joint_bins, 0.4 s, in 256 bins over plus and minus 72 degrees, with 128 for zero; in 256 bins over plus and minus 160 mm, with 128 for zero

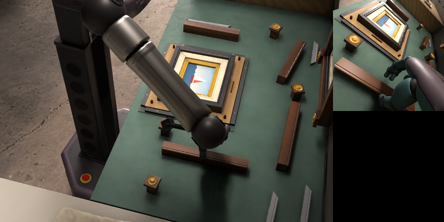R joints 67 86 50 59 -29 78 -126, 459 -305 64, 0 -2 -100, -12 99 -2, 40, tips 15 20 124, 24 74 126, 6 75 126, -10 40 66, -22 39 60. Torso joints 851. Base. Camera 629 -1013 1043, -25 61 -75, 93 38 0

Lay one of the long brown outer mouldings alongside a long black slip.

128 128 128 128 128 128 128 107 128 128 128 128 128 128 128 128 128 128 128 128 128 128 128 128 128 128 128
